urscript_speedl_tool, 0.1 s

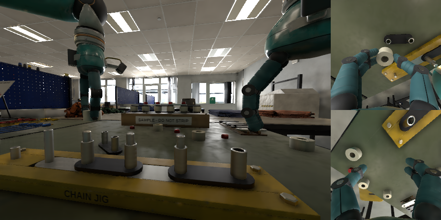R 177 26 145, -1 100 1, -67 -1 74, 87, tips 0 -53 146, 12 51 147, -12 51 147. L -173 17 279, -1 100 2, 63 2 -77, 30, tips 0 23 145, 12 -23 146, -12 -24 147. Base. Camera 102, 0 5 100, 100 0 0

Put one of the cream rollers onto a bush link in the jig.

speedl(in_tool([-0.212, -0.161, 0.039, -0.01, -0.02, 0.69]), a=5) # right
rq_move(81) # right
set_thumb([0.000, 0.000, 0.000]) # right
set_index([0.000, 0.000, 0.000]) # right
set_middle([0.000, 0.000, 0.000]) # right
speedl(in_tool([-0.025, 0.254, -0.040, 0.01, 0.01, 0.69]), a=5) # left
rq_move(225) # left
set_thumb([0.000, 0.000, 0.000]) # left
set_index([0.000, 0.000, 0.000]) # left
set_middle([0.000, 0.000, 0.000]) # left
set_base([0.000, 0.000, 0.00])
